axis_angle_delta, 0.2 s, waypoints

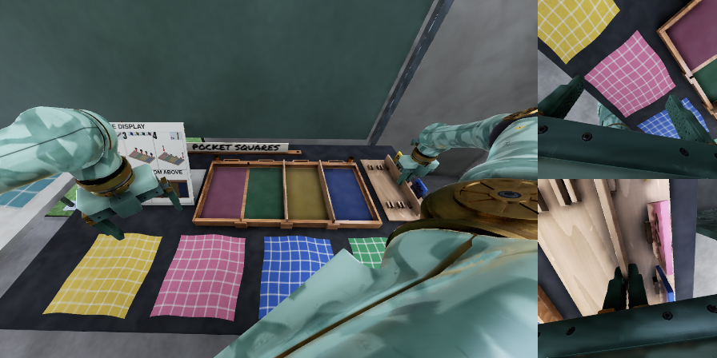R 210 -757 836, -1 0 -100, -59 -81 0, 5. L 440 52 1032, 0 0 -100, 0 -100 0, 110. Base. Head -35 48. Camera 126 -46 1384, 55 -38 -74, -58 -82 0

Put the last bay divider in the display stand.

right position: 0.0 0.0 3.4; rotation: -0.91 -0.29 -0.30 0.8; gripper: 0.0
left position: 0.0 0.0 0.0
base: 0.0 0.0 0.0
